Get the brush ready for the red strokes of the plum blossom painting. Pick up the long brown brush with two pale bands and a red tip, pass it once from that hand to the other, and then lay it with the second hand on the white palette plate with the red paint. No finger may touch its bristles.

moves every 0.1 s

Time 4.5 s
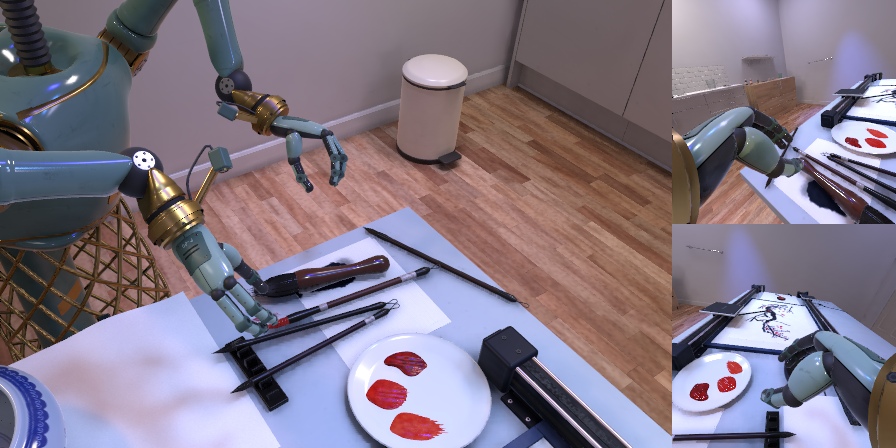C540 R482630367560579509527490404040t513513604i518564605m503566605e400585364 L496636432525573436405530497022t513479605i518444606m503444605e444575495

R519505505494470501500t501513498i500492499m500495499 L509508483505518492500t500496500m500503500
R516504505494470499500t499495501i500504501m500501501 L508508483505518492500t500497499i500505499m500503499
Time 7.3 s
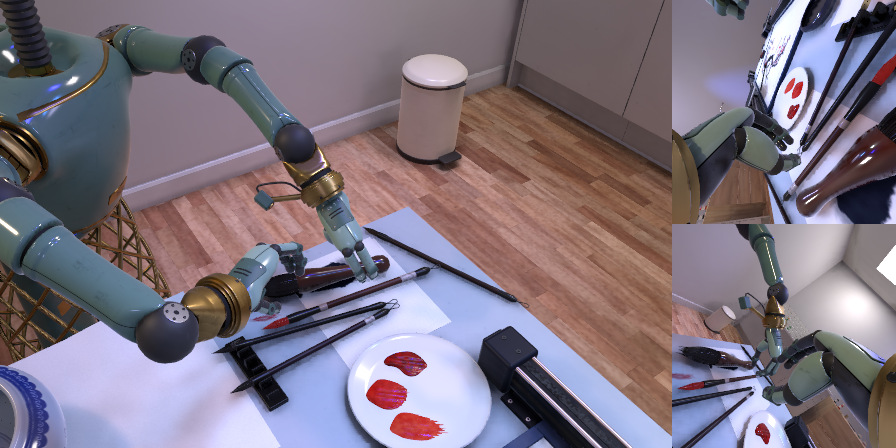C540 R486634378536584540539447576038t513514604i518564606m503564605e417595366 L510656407534594504456512589015t513474605i518447605m503446605e450604467

R497499504
R497500504
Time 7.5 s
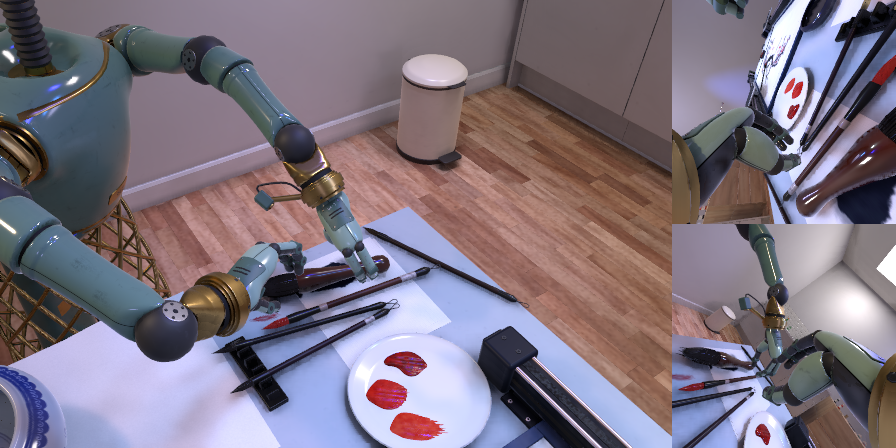C540 R486634378536584540539447576038t513514604i518564606m503564605e417595366 L510656407534594504456512589015t513474605i518447605m503446605e450604467

hold
hold
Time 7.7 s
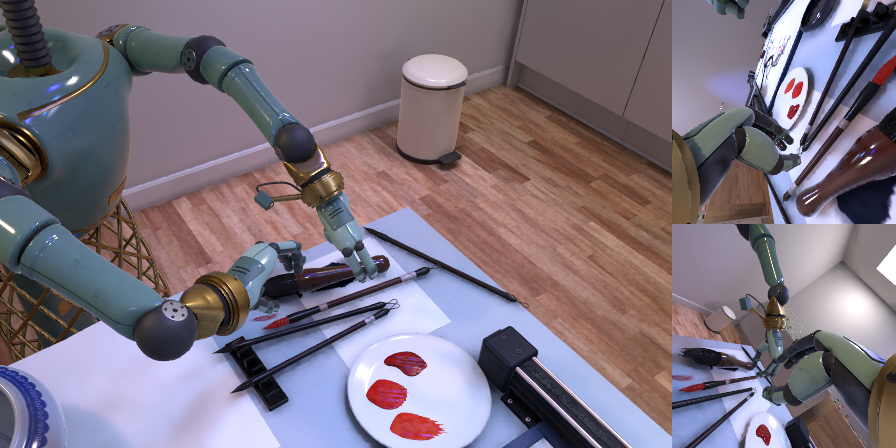C540 R485634379536584540539447576038t513514604i518564606m503564605e416595366 L510656407534594504456512589015t513474605i518447605m503446605e450604467

L497508503
L497516504
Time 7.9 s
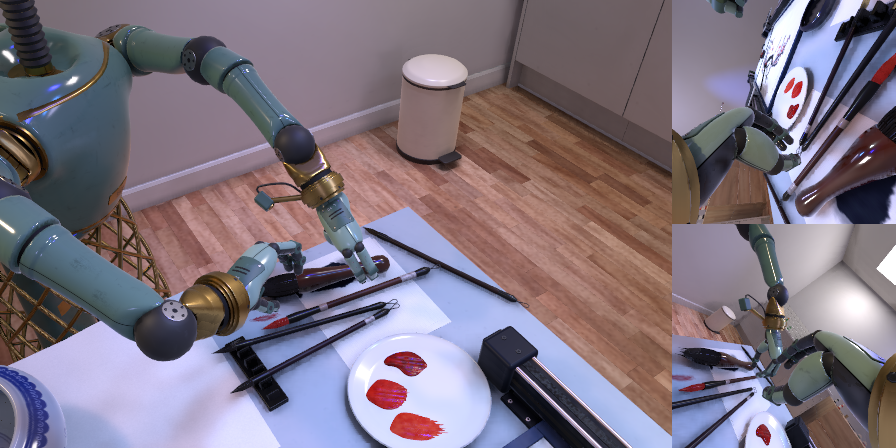C540 R485634379536584540539447576038t513514604i518564606m503564605e416595366 L510657407534594504456512589015t513474605i518447605m503446605e451605467

L497519504
L497518503
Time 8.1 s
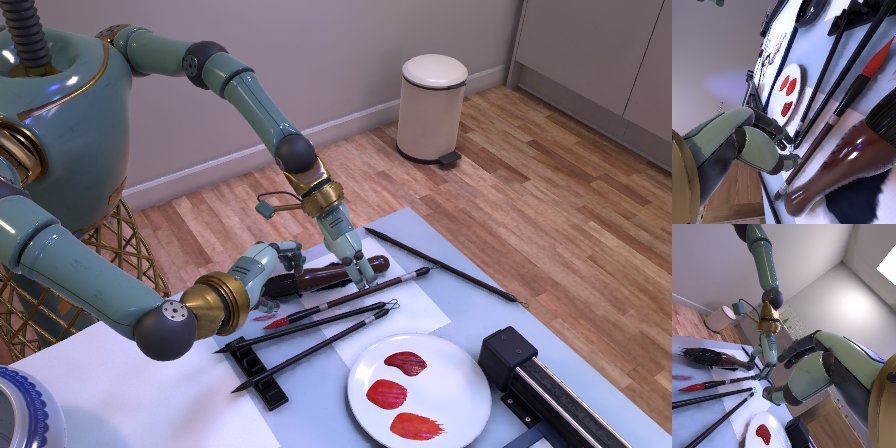C540 R485634379536584540539447576038t513514604i518564606m503564605e416595366 L510662408534594504456512589015t513474605i518447605m503446605e451607467

R498499502 L497516503
L497513503
